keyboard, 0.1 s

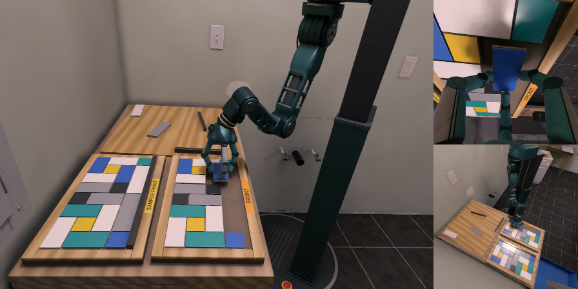R 44 501 726, 4 96 -28, 93 -14 -35, 47, tips 0 -34 152, 31 18 152, -22 13 150. Base. Camera 565, 3 49 87, 100 -6 0

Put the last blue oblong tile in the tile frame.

> a1 f3 i1 x15
